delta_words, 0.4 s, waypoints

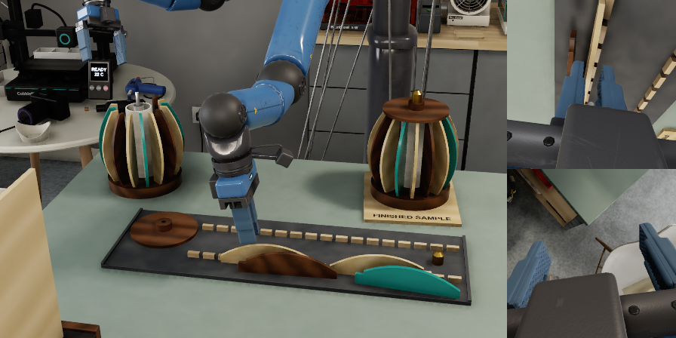R -378 521 1728, 14 85 -51, -66 -31 -69, 94. L -23 659 1108, 17 98 -4, 22 0 98, 17. Base. Camera 1593, -1 43 90, 100 2 0

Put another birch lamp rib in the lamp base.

L right 1 down 40 away 1 ccw 1 B500500500
